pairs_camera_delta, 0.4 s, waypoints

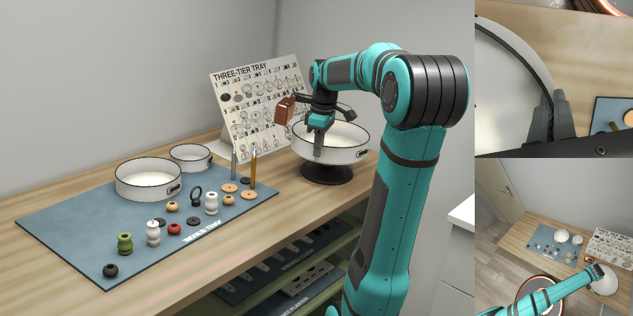R 228 -18 1497, -5 90 43, -43 37 -83, 3. Camera 1497, 4 -90 -43

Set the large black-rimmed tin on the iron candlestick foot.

position x=+8 y=+5 z=+7 rotation rx=+0.6 ry=+0.1 rz=-0.7 grip=-3
